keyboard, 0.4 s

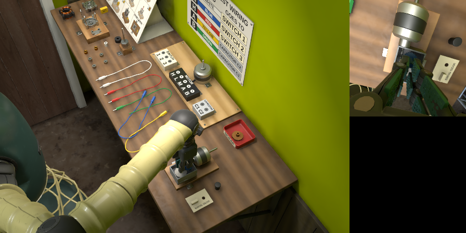R 3 1159 662, 0 100 -1, 48 -1 -88, 8. Camera 1246, -2 80 60, 100 2 0

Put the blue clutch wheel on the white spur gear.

> a1 f7 x7
